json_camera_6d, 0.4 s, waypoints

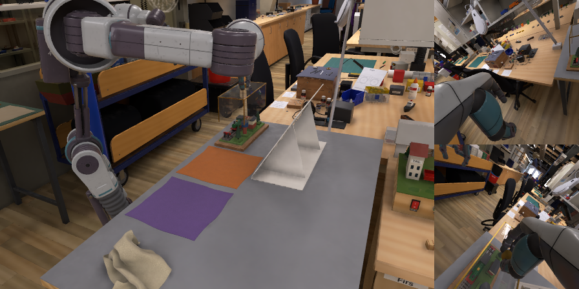R 116 -266 1471, 3 90 44, 33 -43 84, 15, tips 20 38 153, 35 72 154, 9 74 154. L -194 -459 1831, 3 90 44, -90 22 -38, 35, tips 21 -20 153, 21 -96 155, 9 -54 93. Base. Camera 1506, -3 -90 -44
{"right": {"position": [0.116, -0.266, 1.471], "rotation": [-0.944, -0.115, 0.309, 0.328, -0.426, 0.843], "gripper": 0.015, "thumb": [0.020, 0.038, 0.153], "index": [0.035, 0.072, 0.154], "middle": [0.009, 0.074, 0.154]}, "left": {"position": [-0.194, -0.459, 1.831], "rotation": [0.437, 0.382, -0.814, -0.899, 0.216, -0.381], "gripper": 0.035, "thumb": [0.021, -0.020, 0.153], "index": [0.021, -0.096, 0.155], "middle": [0.009, -0.054, 0.093]}, "base": [0.000, 0.000, 0.000]}

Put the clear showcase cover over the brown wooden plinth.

{"right": {"position": [0.114, -0.258, 1.474], "rotation": [-0.937, -0.121, 0.328, 0.347, -0.433, 0.832], "gripper": 0.001, "thumb": [0.023, 0.060, 0.146], "index": [0.032, 0.061, 0.151], "middle": [0.008, 0.063, 0.149]}, "left": {"position": [-0.194, -0.460, 1.829], "rotation": [0.426, 0.379, -0.821, -0.904, 0.217, -0.368], "gripper": 0.035, "thumb": [0.021, -0.020, 0.153], "index": [0.022, -0.096, 0.155], "middle": [0.009, -0.055, 0.092]}, "base": [0.000, 0.000, 0.000]}
